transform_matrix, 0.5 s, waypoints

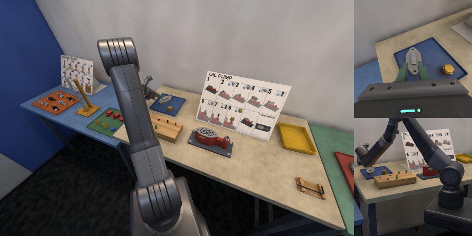R 701 -100 933, 38 -68 -63, -87 -49 0, 27. Camera -88 -20 1477, 70 -18 -70, -25 -97 0
matrix: 0.307 -0.874 0.376 0.701 -0.550 -0.485 -0.680 -0.100 0.776 0.002 -0.630 0.933; gripper: 0.027

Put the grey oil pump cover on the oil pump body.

matrix: 0.311 -0.876 0.369 0.707 -0.552 -0.483 -0.680 -0.117 0.774 0.008 -0.633 0.918; gripper: 0.040
